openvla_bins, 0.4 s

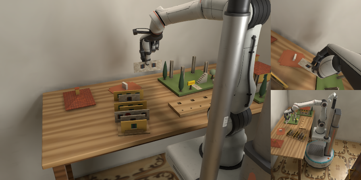R 62 -160 1228, 2 86 51, -24 -49 84, 0, tips 21 57 176, 34 78 177, 9 78 177, -15 61 79, -31 59 72. Base. Camera 621, -3 -89 -46

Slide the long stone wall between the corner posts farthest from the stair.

176 87 168 127 119 122 0 128 128 128 128 128 128 128 128 128 128 128 128 128 128 128 128 128 128
